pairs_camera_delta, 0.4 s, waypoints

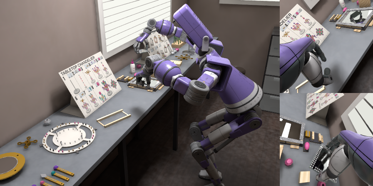R 19 -333 2120, 3 89 45, -82 27 -50, 76, tips 15 3 124, 21 96 127, 4 94 125, -12 93 122. L 26 -28 1566, 2 89 45, 59 35 -73, 11, tips 17 -28 107, 18 -65 108, 7 -43 74, -10 -40 66. Base. Camera 827, -3 -89 -45

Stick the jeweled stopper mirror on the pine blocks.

R: position x=+0 y=+0 z=+0 grip=-15 thumb thumb_x=-1 thumb_y=+11 thumb_z=+0 index index_x=+0 index_y=+0 index_z=+0 middle middle_x=+1 middle_y=-8 middle_z=+0 ring ring_x=+1 ring_y=-3 ring_z=+0 | L: position x=+0 y=+0 z=+0 thumb thumb_x=+0 thumb_y=+0 thumb_z=+0 index index_x=+0 index_y=+0 index_z=+0 middle middle_x=+0 middle_y=+0 middle_z=+0 ring ring_x=+0 ring_y=+0 ring_z=+0 | base forward=-3 left=-40 turn_left=+12.3
